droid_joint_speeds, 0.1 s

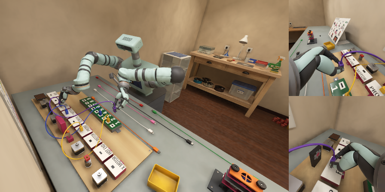R joints 133 23 -112 61 -132 113 -55, 709 -65 61, 52 -2 -85, -3 -100 1, 3, tips 15 28 104, 13 50 105, 5 37 53. L joints 148 81 -111 129 -158 126 -49, 563 288 156, 71 0 -71, 0 -100 0, 4, tips 13 -26 104, 14 -50 106, 6 -38 53. Torso joints 86. Base. Camera 897 719 565, -68 -53 -51, -66 74 12

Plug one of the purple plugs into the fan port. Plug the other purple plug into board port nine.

[-0.09, -0.26, -0.08, -0.78, 0.33, 0.20, -0.88, 1.00, 0.000, 0.000, 0.000, 0.000, 0.000, 0.000, 0.000, 0.000, 0.000, 0.00, 0.00, 0.00, 0.00, 0.00, 0.00, 0.00, 1.00, 0.000, 0.000, 0.000, 0.000, 0.000, 0.000, 0.000, 0.000, 0.000, 0.000, 0.000, 0.000, 0.00]
